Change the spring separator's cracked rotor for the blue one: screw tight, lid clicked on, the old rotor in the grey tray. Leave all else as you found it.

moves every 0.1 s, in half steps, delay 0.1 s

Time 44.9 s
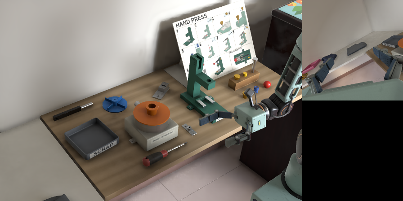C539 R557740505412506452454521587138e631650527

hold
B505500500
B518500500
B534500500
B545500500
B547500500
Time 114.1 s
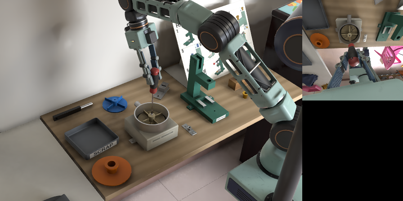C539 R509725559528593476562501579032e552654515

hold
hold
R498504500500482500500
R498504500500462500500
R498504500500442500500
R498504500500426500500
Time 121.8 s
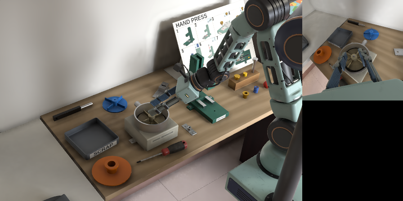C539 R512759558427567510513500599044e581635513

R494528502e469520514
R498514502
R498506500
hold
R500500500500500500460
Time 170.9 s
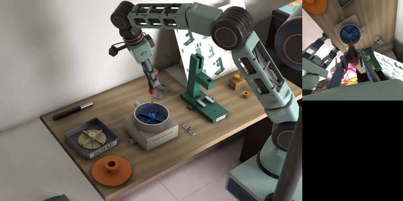C539 R508726557534593510468501595032e557646504

R502504502502600500500
R502504502502584500500
R502504500500566500500
R500504500500550498500
R500504500500528498500
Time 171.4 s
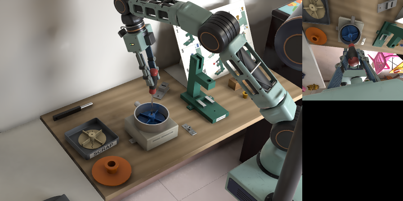C539 R508726558531593481550501587032e552653513

R500504500500512498500
hold
hold
R500496500
R500488500500496500500
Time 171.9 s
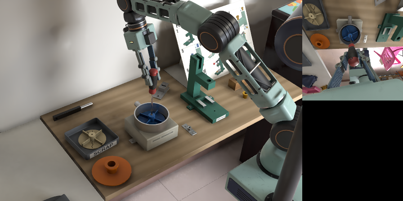C539 R508726558529593478561500579032e552654514

R498486498500480500500
R498492496500460500500
R496498496500436500500
R498500496500420500500
R500500494500406498500
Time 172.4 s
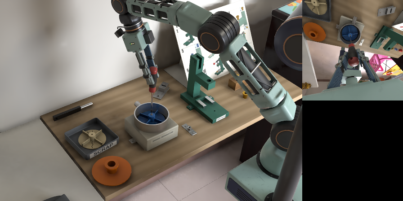C539 R507724558535593489528501596032e552653512

R500498494500394500500
R500498494500392500500
R502498494500392500500
R504500494500390500500
R504500496500390500500
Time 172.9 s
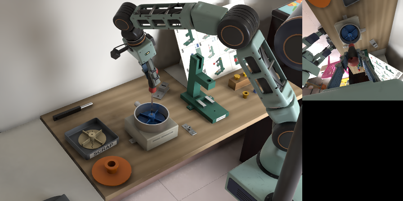C539 R508725556528593524435500576032e562641500

R506498498500390498500
R506500498498392498500
R506500498498390498500
R506498500498394500500
R504498502500402500500
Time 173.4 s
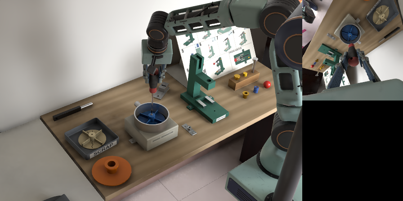C539 R510725556494593536402500481032e586630495

R504500502500412498500
R504500504500418498500
R502500504500420498500
R504500504500420498500
R502500504500418498500
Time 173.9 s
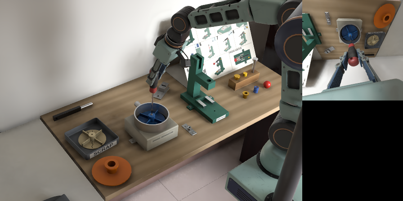C539 R511725557470593520446500416032e598627494

R502500506500416500500
R502500504502412500500
R500500504502404500500
R498500506500394498500
R496502506500390498500
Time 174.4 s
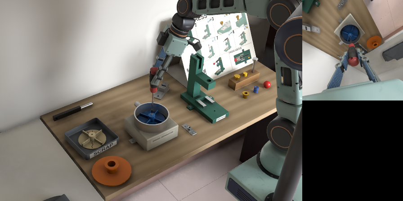C539 R511724558465593490527500404032e594629503

R496500504500390500500
R496500502500390500500
R496500504500392500500
R494502502500390500500
R494500500500392500500
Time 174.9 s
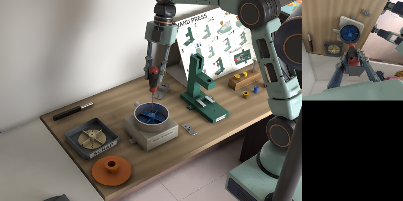C539 R509724559491593465597500474032e580640523

R494500498500390500500
R494500498500394500500
R496500496500404502500
R496500496500420500500
R498500498500438500500
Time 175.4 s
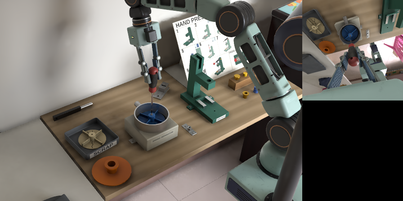C539 R508724558524593472576500565032e566651530

R498500498500456500500e499510510
R500500498500478500500
R500502500
R500504500
R500506500
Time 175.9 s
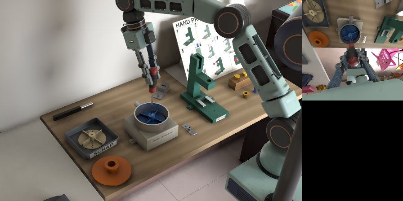C539 R508725558530593480555500583032e565654531

R500508500
R500508500
R500506500
hold
hold
R500504502500518500500
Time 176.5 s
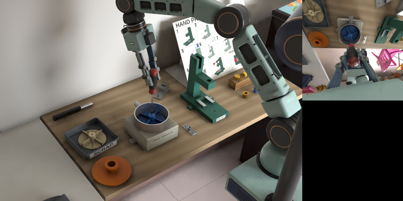C539 R508726558530593480556500583032e565654532

R502504502500542502500
R504504504500564502500
R502504502500582500500
R502504502500596500500
R504506502500606500500
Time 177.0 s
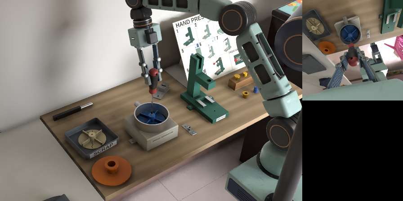C539 R509726559518593469586501552032e569652533

R504506500500610500500
R504506500500612500500
R504506498500610500500
R504506498500612498500
R502506498500612498500
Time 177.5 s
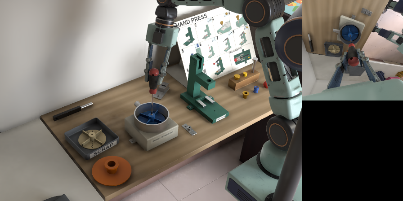C539 R510726558482593467589501455032e585639523

R502506498500612498500
R502506496500610498500
R502506496500606498500
R502506498498598498500
R500506498498590498500
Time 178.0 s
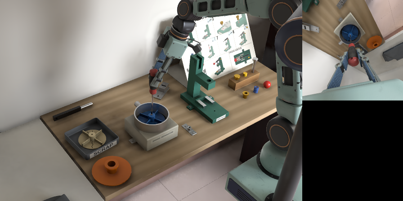C539 R510726557462593498508501400032e596629503

R500506498498582498500
R500506496498580500500
R500506496498578500500
R498506498496580500500
R496506498496584500500e462504497
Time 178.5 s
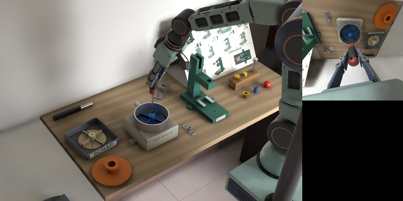C539 R510726556472593525435501424032e598628495

R496506496498586502500
R496506496498592502500
R496506500498602504500
R494506502498610502500
R494506502500612502500
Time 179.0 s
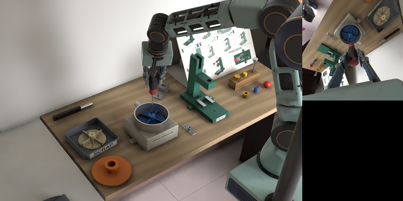C539 R509726556500593537400501499032e584631496

R496506502500610502500
R498506502502612504500
R498506504502612502500
R498504504502612500500
R500504504502612500500
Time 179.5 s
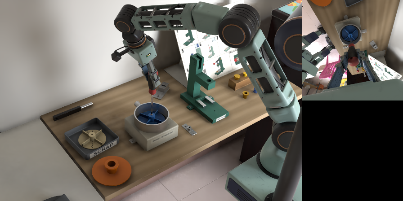C539 R508726556531593518449501586032e561643502

R500504504502612500500
R502504504502600500500
R502504502502584500500
R502504500502568500500
R500504502500550498500
